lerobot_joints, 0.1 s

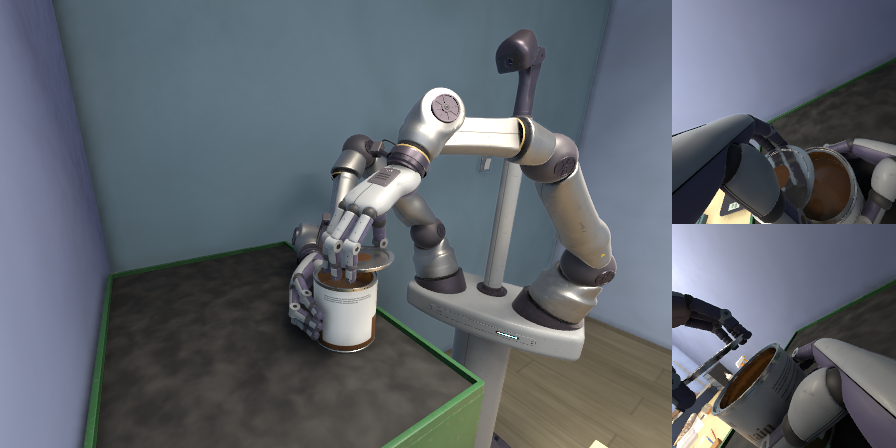R joints 9 32 116 -69 -49 100, 608 -138 55, 11 97 -23, 99 -11 0, 106, tips 16 -10 136, 28 114 137, 6 112 138, -17 112 135. L joints -42 49 53 -37 57 43, 619 -101 154, 5 -9 -99, -99 14 -6, 96, tips 17 6 137, 28 -106 138, 5 -107 138, -16 -103 134. Camera 993 139 343, -76 -58 -29, -61 80 1
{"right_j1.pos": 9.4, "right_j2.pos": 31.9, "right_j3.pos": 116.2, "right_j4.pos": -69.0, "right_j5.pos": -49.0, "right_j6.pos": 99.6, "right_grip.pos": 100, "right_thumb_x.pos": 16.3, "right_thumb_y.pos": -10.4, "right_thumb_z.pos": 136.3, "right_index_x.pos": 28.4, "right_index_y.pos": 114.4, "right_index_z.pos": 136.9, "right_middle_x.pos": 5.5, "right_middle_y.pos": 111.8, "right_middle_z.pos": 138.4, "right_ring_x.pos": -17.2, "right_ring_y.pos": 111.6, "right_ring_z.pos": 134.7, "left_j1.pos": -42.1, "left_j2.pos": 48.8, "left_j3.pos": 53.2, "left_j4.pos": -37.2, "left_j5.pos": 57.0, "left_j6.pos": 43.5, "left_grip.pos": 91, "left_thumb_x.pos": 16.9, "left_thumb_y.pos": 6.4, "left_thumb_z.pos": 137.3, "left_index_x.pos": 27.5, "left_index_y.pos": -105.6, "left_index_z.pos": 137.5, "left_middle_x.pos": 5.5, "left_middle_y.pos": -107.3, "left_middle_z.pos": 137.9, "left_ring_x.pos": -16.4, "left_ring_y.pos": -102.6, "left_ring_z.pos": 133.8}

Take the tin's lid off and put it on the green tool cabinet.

{"right_j1.pos": 10.3, "right_j2.pos": 31.6, "right_j3.pos": 115.9, "right_j4.pos": -70.4, "right_j5.pos": -49.2, "right_j6.pos": 100.5, "right_grip.pos": 100, "right_thumb_x.pos": 16.3, "right_thumb_y.pos": -12.4, "right_thumb_z.pos": 136.3, "right_index_x.pos": 28.4, "right_index_y.pos": 116.4, "right_index_z.pos": 136.9, "right_middle_x.pos": 5.5, "right_middle_y.pos": 114.8, "right_middle_z.pos": 138.4, "right_ring_x.pos": -17.2, "right_ring_y.pos": 115.6, "right_ring_z.pos": 133.7, "left_j1.pos": -37.9, "left_j2.pos": 50.9, "left_j3.pos": 45.2, "left_j4.pos": -32.8, "left_j5.pos": 60.2, "left_j6.pos": 35.2, "left_grip.pos": 77, "left_thumb_x.pos": 17.6, "left_thumb_y.pos": -21.8, "left_thumb_z.pos": 140.3, "left_index_x.pos": 26.5, "left_index_y.pos": -86.7, "left_index_z.pos": 138.5, "left_middle_x.pos": 5.5, "left_middle_y.pos": -95.3, "left_middle_z.pos": 137.7, "left_ring_x.pos": -17.5, "left_ring_y.pos": -98.9, "left_ring_z.pos": 133.9}
